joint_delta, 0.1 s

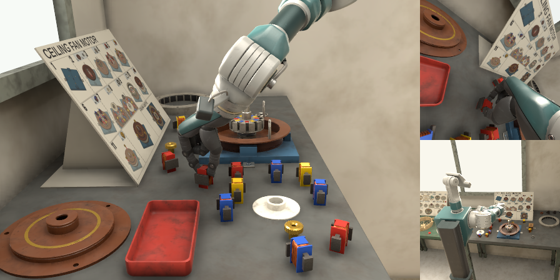R joints 71 10 -102 63 -138 80 -84, 639 -40 38, -9 -14 -99, 85 -53 0, 3, tips 15 34 124, 17 60 126, 6 44 72, -10 40 64, -21 39 58. Torso joints 768. Base. Camera 599 619 332, 4 -94 -34, -100 -3 -4

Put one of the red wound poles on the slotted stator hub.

R506516496530496506503497t506541478i507460476m500500497r500500497l501500497 B500500500
